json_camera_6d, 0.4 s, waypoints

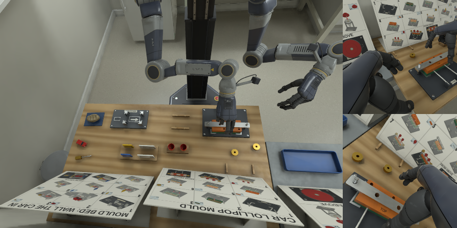R 246 31 787, 13 48 87, -6 88 -48, 94, tips 17 -10 124, 22 102 125, 6 95 127, -10 40 66, -21 40 59. L 460 -67 749, -51 35 79, 29 -79 54, 64, tips 15 -7 124, 24 -86 125, 6 -87 125, -10 -40 66, -22 -39 59. Base. Camera 1647, -10 -46 -88
{"right": {"position": [0.246, 0.031, 0.787], "rotation": [0.990, -0.010, -0.139, -0.058, 0.877, -0.476], "gripper": 0.094, "thumb": [0.017, -0.010, 0.124], "index": [0.022, 0.102, 0.125], "middle": [0.006, 0.095, 0.127], "ring": [-0.010, 0.040, 0.066], "little": [-0.021, 0.040, 0.059]}, "left": {"position": [0.460, -0.067, 0.749], "rotation": [-0.813, -0.501, -0.297, 0.290, -0.790, 0.540], "gripper": 0.064, "thumb": [0.015, -0.007, 0.124], "index": [0.024, -0.086, 0.125], "middle": [0.006, -0.087, 0.125], "ring": [-0.010, -0.040, 0.066], "little": [-0.022, -0.039, 0.059]}, "base": [0.000, 0.000, 0.000]}

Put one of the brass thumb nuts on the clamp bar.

{"right": {"position": [0.247, 0.033, 0.784], "rotation": [0.992, -0.033, -0.126, -0.032, 0.878, -0.478], "gripper": 0.090, "thumb": [0.015, -0.003, 0.124], "index": [0.023, 0.096, 0.125], "middle": [0.006, 0.095, 0.125], "ring": [-0.010, 0.040, 0.066], "little": [-0.021, 0.040, 0.059]}, "left": {"position": [0.460, -0.067, 0.749], "rotation": [-0.813, -0.501, -0.297, 0.290, -0.790, 0.540], "gripper": 0.055, "thumb": [0.015, -0.015, 0.124], "index": [0.024, -0.081, 0.125], "middle": [0.006, -0.079, 0.125], "ring": [-0.010, -0.040, 0.066], "little": [-0.021, -0.039, 0.059]}, "base": [0.000, 0.000, 0.000]}
